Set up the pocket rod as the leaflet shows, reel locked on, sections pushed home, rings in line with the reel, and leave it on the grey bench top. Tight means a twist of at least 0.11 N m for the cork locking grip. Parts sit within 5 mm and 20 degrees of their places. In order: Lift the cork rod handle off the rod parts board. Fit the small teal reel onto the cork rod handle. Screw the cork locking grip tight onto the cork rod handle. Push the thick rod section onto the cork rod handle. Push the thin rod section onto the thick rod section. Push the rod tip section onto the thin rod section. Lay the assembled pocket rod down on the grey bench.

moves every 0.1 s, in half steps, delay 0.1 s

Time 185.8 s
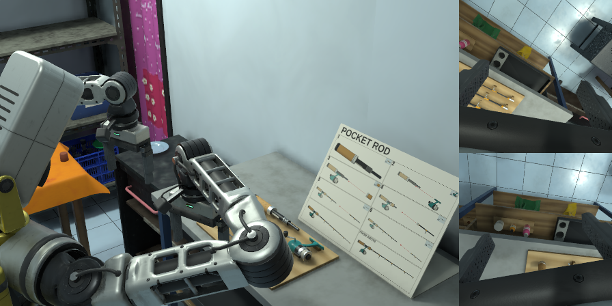C527 R477679498500600500419500559110e506635433 L435661549500600500419500558110e366618566

hold
B504500504
B515500513
B530501525
B543501537
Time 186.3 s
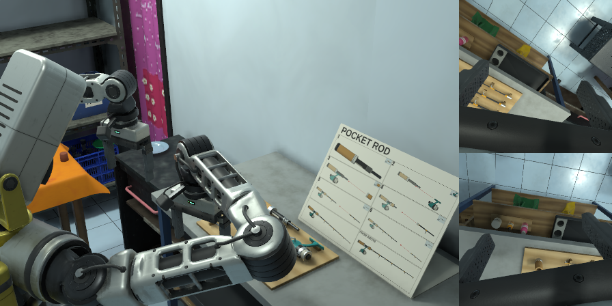C527 R478678504500600500417500556110e508635437 L435661553500600500417500556110e365618568

R501502506 B552502545
L500500502 B558503549
L498500502 B559503550
B555502548
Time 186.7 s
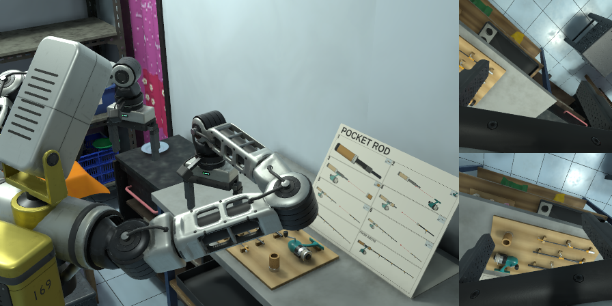C527 R484679537500600500410500545110e522635472 L434661580500600500410500544110e363618583

B547502541
B535501531
B522501520
L501498496 B508500507
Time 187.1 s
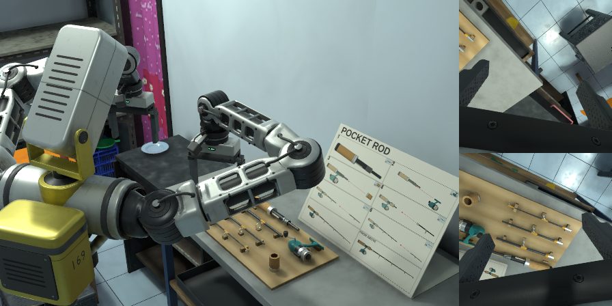C527 R485679565500600500406500534110e531635507 L430662602500600500406500534110e359619598

R501498494 B502500493
B503500480
B508500467
L504502503 B513499456
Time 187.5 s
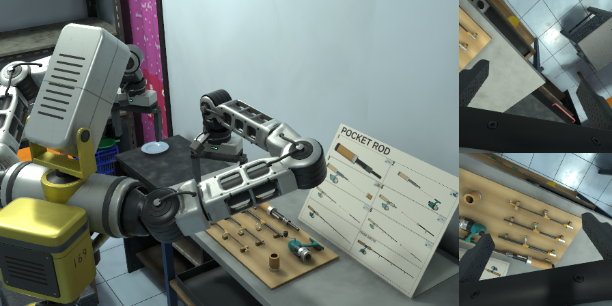C527 R488678563500600500407500537110e532635508 L434661602500600500407500537110e362618601

B516499446
R502500498 B517499438
B518499431
L500500498 B520499427
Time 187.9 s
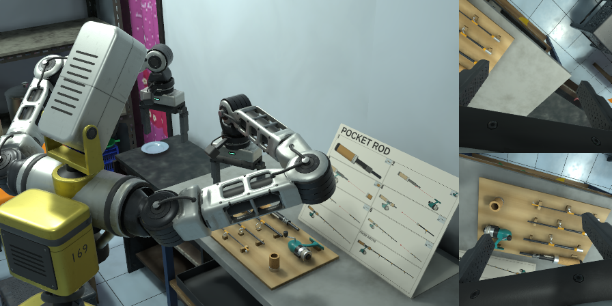C527 R500679554500600500415500553110e533635493 L454661602500600500415500552110e380618612

B520499425
B520499425
B519499428
B517499434
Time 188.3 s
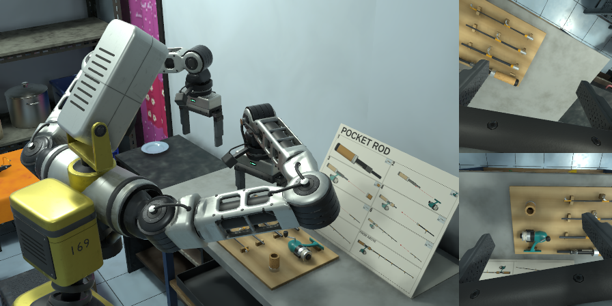C527 R512678539500600500429500570110e531635472 L478661596500600500429500570110e409618623

B515499441
B513499450
B511499461
R500500502 L500500502 B507500473
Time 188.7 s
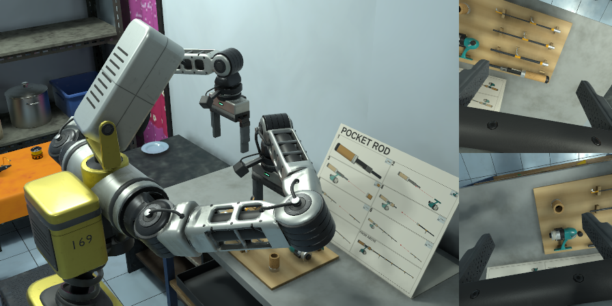C527 R519679526500600500442500581110e526635456 L496661588500600500442500581110e434618626

B504500486
R498500502
L498500502
hold
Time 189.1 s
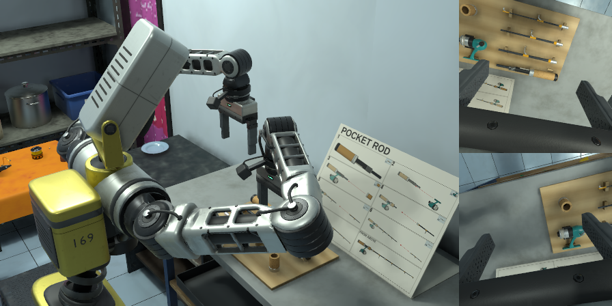C527 R521679523500600500445500584110e524635452 L499661586500600500445500583110e441619626

hold
hold
L503508505498492500460
L506516509496484501460
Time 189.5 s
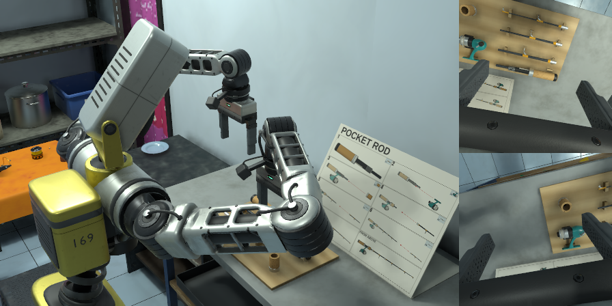C527 R521679523500600500445500584110e525635452 L499661586500600500444500583107e440619626

L513532517491470502460
L517546526487456504472
L522556533485444503500
L524560533483438503500
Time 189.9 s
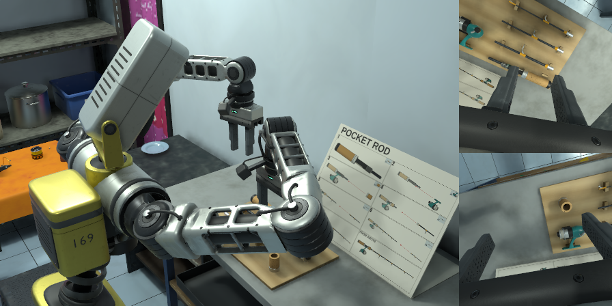C527 R521679523500600500445500584110e525635452 L502670590499600492424504565042e440623629

L526562534481438502500e491534525
L528562536481438502500e490530522
L528562536483438503500
L528562536483438503500
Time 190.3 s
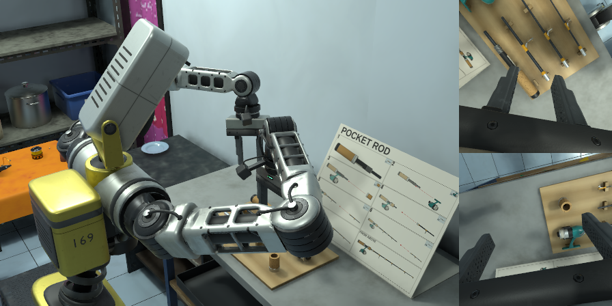C527 R521679523500600500445500584110e525635452 L508683598504598479403508522042e439630635

L528562536483438503500
L529562538483438505500
L528562536483440503500
L526564534483442503500e491532513
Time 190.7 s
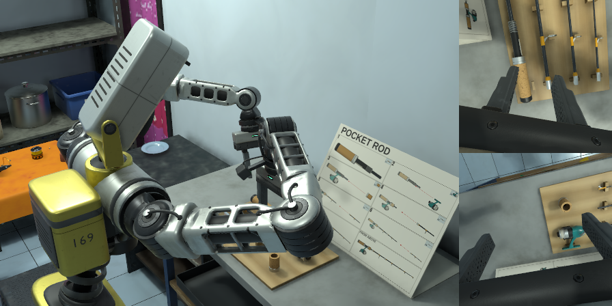C527 R521679523500600500445500584110e525635452 L514697606513595470404505474042e437639639

L519566526487454502500e497526507
L515566519492470500500
L508552510496484499500
L503534505
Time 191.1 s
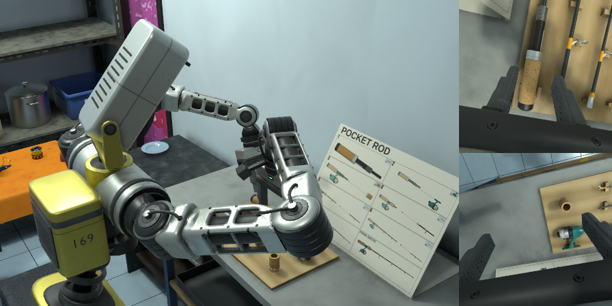C527 R521679523500600500445500584110e525635452 L518711611521592467416500446042e437646641

L500516500
L500504500
hold
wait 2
L500516500
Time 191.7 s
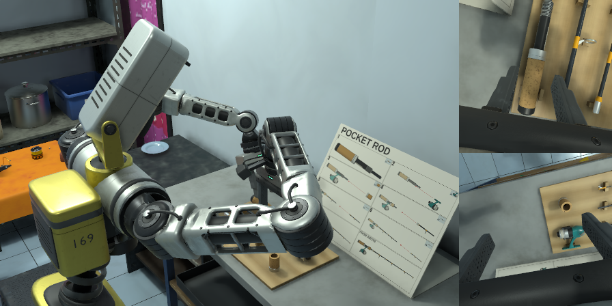C527 R521679523500600500445500584110e525635452 L518714612522592467416500445042e437648641

L500532498
L500544498500500502500
L500544498
L500536500
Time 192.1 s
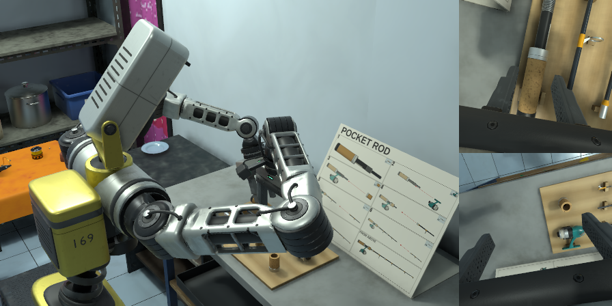C527 R521679523500600500445500584110e525635452 L518720611521592467416500445042e438651641

L500526500
L500514500
hold
hold
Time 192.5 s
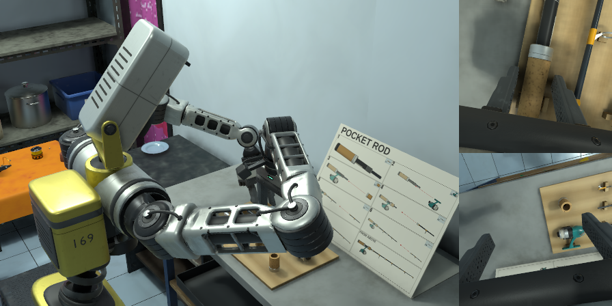C527 R521679523500600500445500584110e525635452 L518726611521592467416500445042e439654640

L500500500500500500460
L500500500500500500460
L500500500500500500473
hold
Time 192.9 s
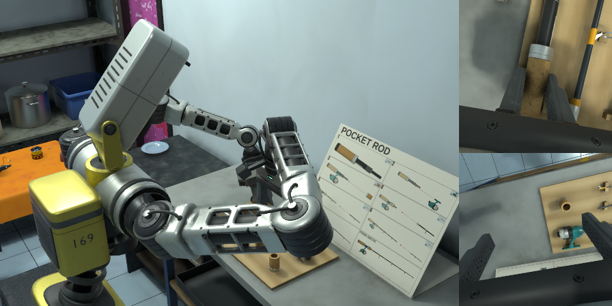C527 R521679523500600500445500584110e525635452 L518726611521592467416500445025e439654640

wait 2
R503504505501508504460 L500490500
R506510511502518509460 L500480500
R512520521503532515460 L498464502500500498500e489472504
R516528532504546521473 L491448504
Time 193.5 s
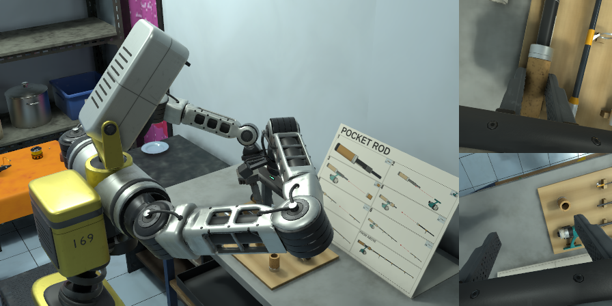C527 R521680524497600501451498587077e525635452 L518724611521592467416500445025e438653640

R519532536505556525500 L477436514503500496500
R521532539505558527500 L463430523505500493500
R523532539507558528500e508514510 L444430534509500487500
R523532541507560526500 L433434542509500485500
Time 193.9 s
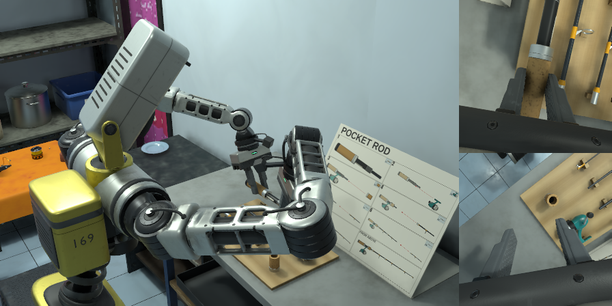C527 R525686532480598509489489599050e528639456 L513711614524592470416504445025e431645644

R523532541505560525500 L424438544509502485500
R525532541505558527500 L424440546509502485500
R526532542507558526500 L433446542509502487500
R526532542507560526500 L442454534508502489500
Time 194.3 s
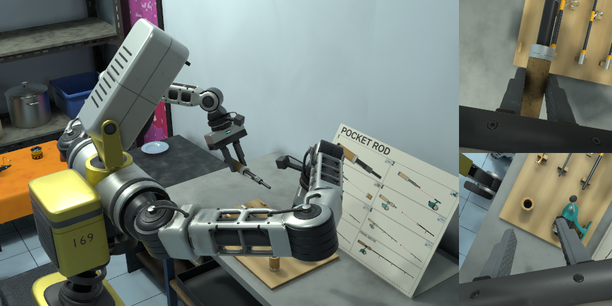C527 R530693541468591524536488593050e529643458 L498697624535590476417518447025e408641649

R526532542507560526500e504516503 L461468523505500493500
R527534540505556525500 L477482516503500494500
R522544533504544521500 L490492508
R516554523505532515500
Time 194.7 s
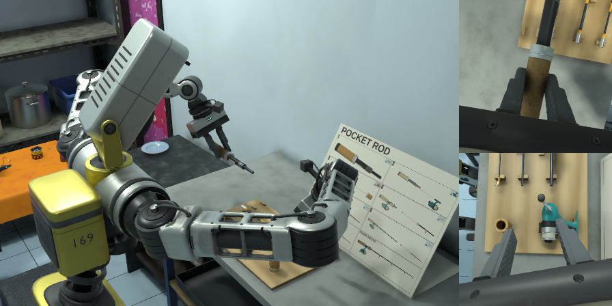C527 R536700550465583543574496567050e530647459 L489689629541589480419526448025e394641650

R510548512503518507500
R506536503502508502500
R500518502
hold
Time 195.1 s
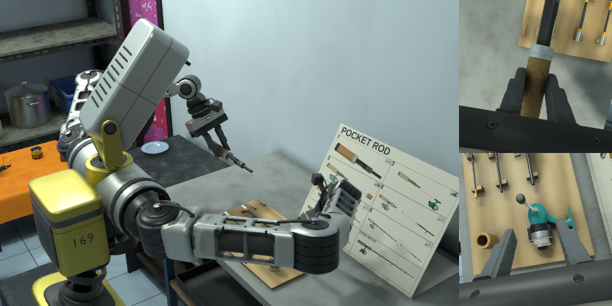C527 R539711553467580550584501555050e531652460 L488689629541589480419526448025e394641650

hold
hold
hold
R500510500
R500522500
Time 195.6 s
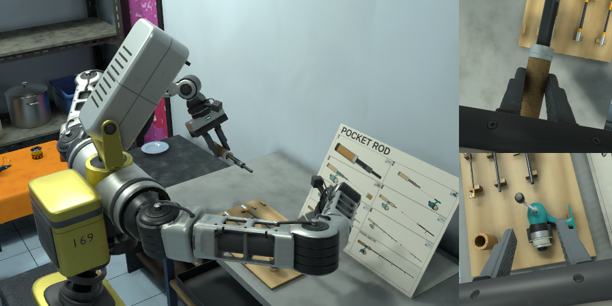C527 R538711553467580551584500555050e531652460 L488689629541589480419526448025e394642650

R502538500
R502550500
R500550500
R500540500
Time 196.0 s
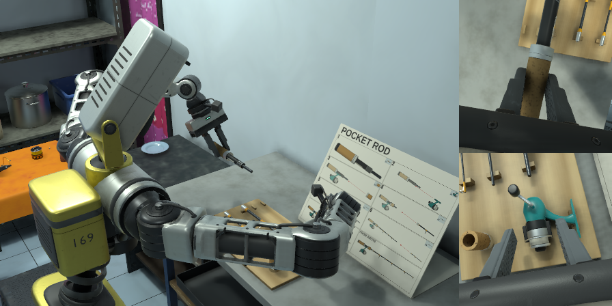C527 R539719554467580550584501555050e532655461 L488689629541589480419526448025e394642650

R500528500
R500518500e503498507
R500508498e502494502 Le500492498
Re500498500
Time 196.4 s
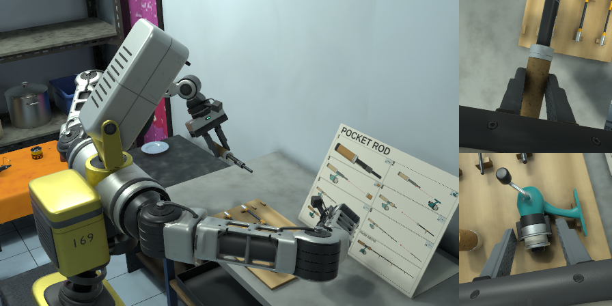C527 R539726554467580550584500555050e532658463 L488689629541589480419526448025e394642650

hold
hold
R500500500500500498460
R500500500500500498460
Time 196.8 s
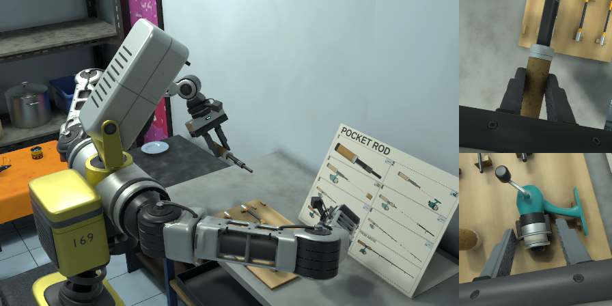C527 R539726553467580551584500555050e532657462 L488689629541589480419526448025e394640649

R500500500500500500460
R500500500500500500490
R500500500500500500490
R500500500500500500490
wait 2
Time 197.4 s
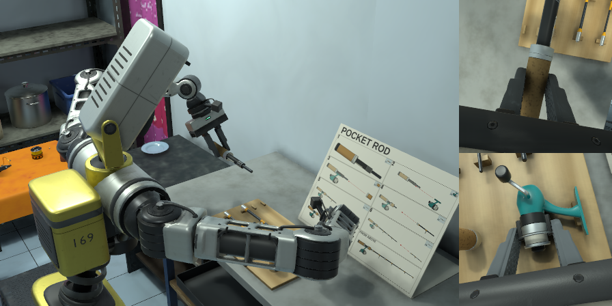C527 R539726553467580551584500555039e532657462 L488689629541589480419526448025e394640649

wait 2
R500492500
R500482502
R493466505
R482452507
R467440514
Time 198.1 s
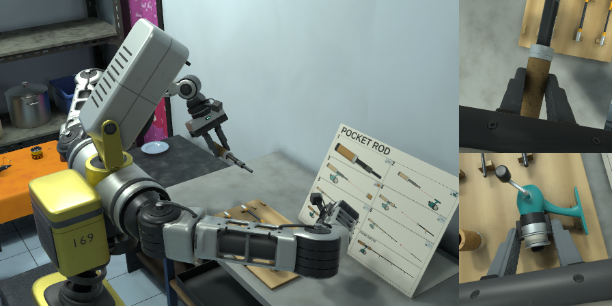C527 R538722554467580551584500555039e532656462 L488689629541589480419526448025e394640649

R451434523
R433436532
R419438537
R413440540e502460529
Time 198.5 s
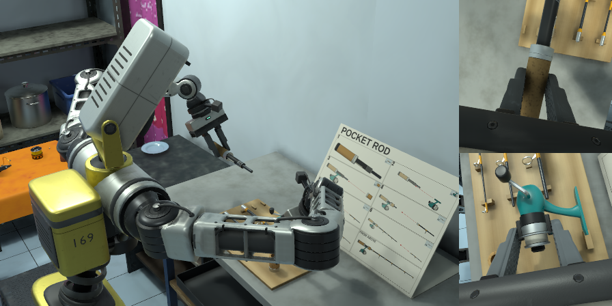C527 R528709558468580551584499555039e531650461 L488689629541589480419526448025e394640649

R412442542e502454533
R415448549e503456547
R422454556e503456560
R430464568
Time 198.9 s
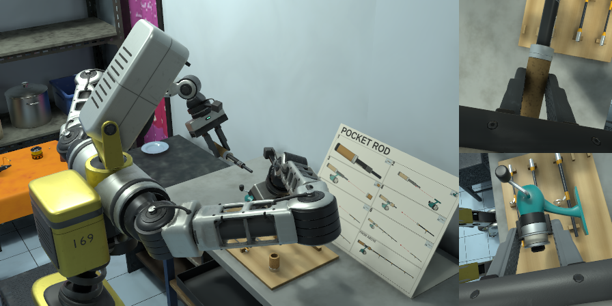C527 R509696568468580551584499555039e532640469 L488689629541589480419526448025e394641649

R436474579
R442482590
R445488591
R453492583
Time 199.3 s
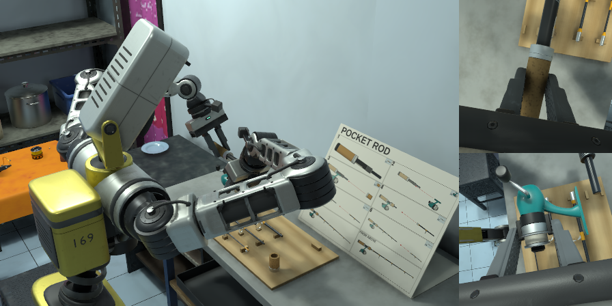C527 R494690585467580550584500555039e531633489 L488689629541589480419526448025e394640649

R462494568
R477498546
R486498528
R493498513
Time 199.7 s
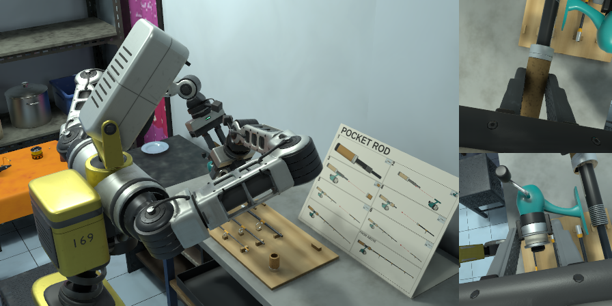C527 R486689600467580550584500555039e528631505 L488689629541589480419526448025e394640649

R497500506
hold
hold
hold
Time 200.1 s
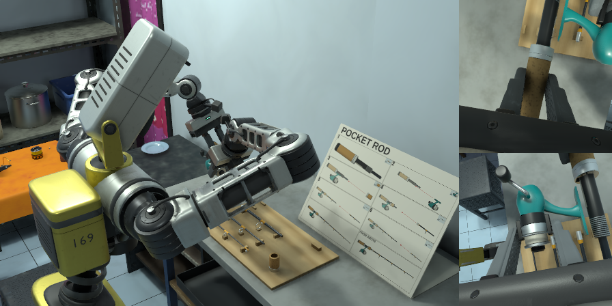C527 R485689602467580551584500555039e527631507 L488689629541589480419526448025e394640649

R500500508500502500500
R501500516e491492515
R499500514e491492515
R498500508e497498507
R499500506e499500506
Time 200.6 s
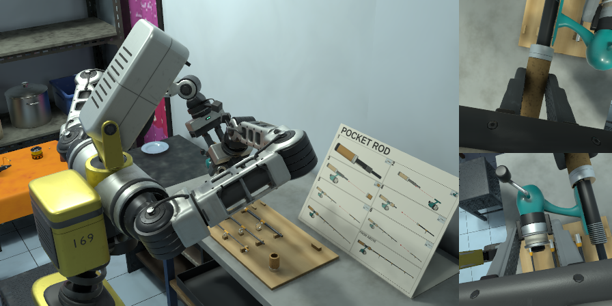C527 R485689604468580551584500554039e526630509 L488689630541589480419526448025e394641649

R497500506e499502506
R497500506e497500506 L498500500
R497500506e497500506
R497498504e499500504
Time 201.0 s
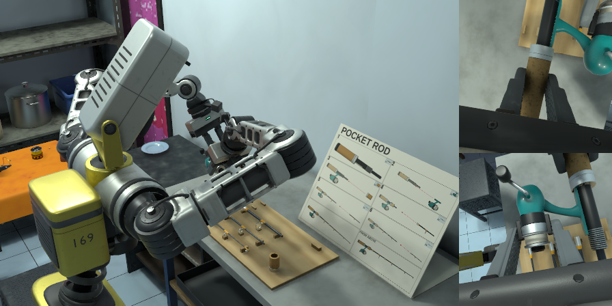C527 R484689605468580551584500554039e525630511 L488689629541589480419526448025e394641649

Re500500502
hold
hold
R499498504
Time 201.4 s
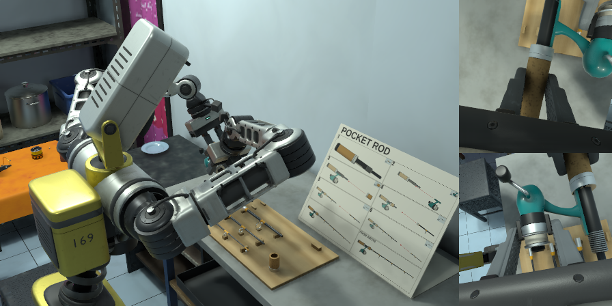C527 R484689606468580551584500554039e525630511 L488689629541589480419526448025e394641649

R497498506
R494500511
R491500515
R488500518
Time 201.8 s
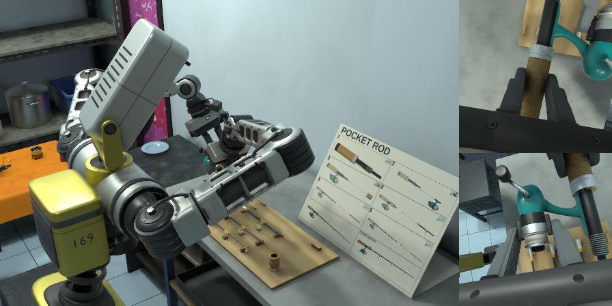C527 R483689607468580551584500554039e525630512 L488689630541589480419526448025e394641649

R486498520
R486498522
R486498522
R488498518
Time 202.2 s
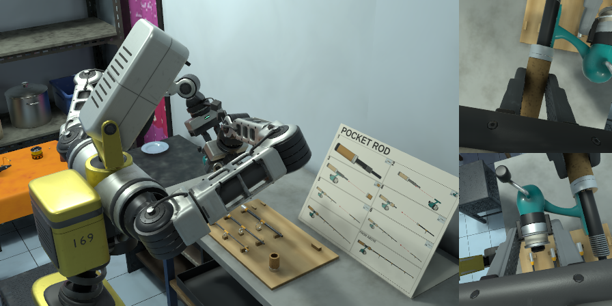C527 R482689609469581551585500552039e523629515 L487689632541589481419526448025e393641649

R491498513
R495498505
R500498500
R503498494
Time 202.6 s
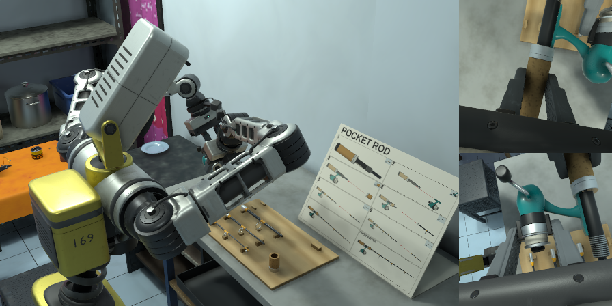C527 R482690609469581550585500553039e523629515 L487689631541589481419526448025e393641649

R506498489
R508498489
R508498491502500500500
hold
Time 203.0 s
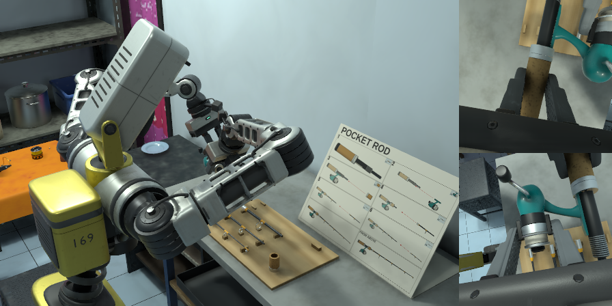C527 R483689607468580550584500554039e524630512 L488689629541589481419526448025e394640649

L498502502500502500500
hold
hold
R505500497502502500511
L497500504
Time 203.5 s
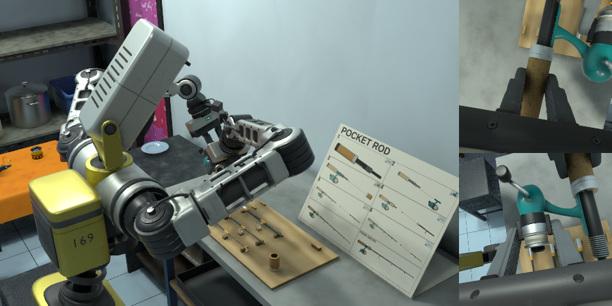C527 R483689606468580550584499554039e525630512 L488689629541589481419526448025e394640649

R502498498
hold
R503498496
R506494489
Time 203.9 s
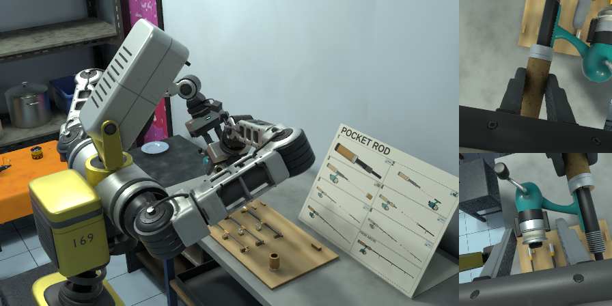C527 R484689606468580551584499554050e525630511 L488689629541589480418526448025e394640649

R512484478
R521474465
R530472451498500500500
R536478440494500497500
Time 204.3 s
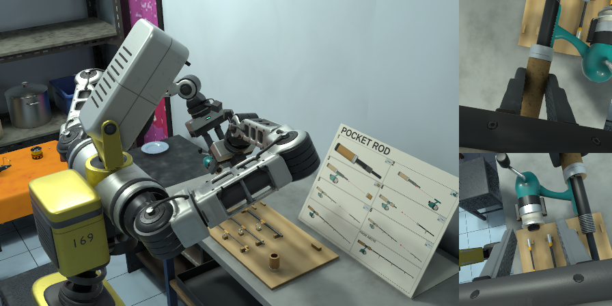C527 R488685600469580551585499553050e527629506 L488689629541589480418526448025e394640649

R540498430487500493500
R544524421482498490500
R547544415476498485500
R548558412473500482500e500490459
